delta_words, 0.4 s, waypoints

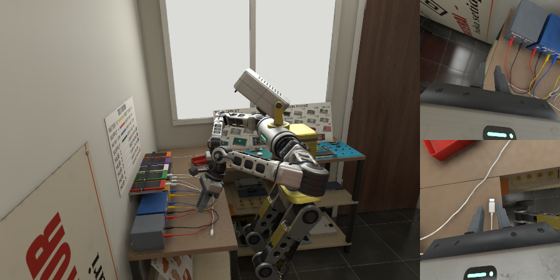R -8 685 1401, -6 92 39, 99 -1 16, 27. L -65 535 779, -42 90 -9, -22 0 97, 21. Base. Camera 740, -2 34 94, 100 6 0

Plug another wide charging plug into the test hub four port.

R right 1 down 37 near 1 cw 2 L up 1 B500500500
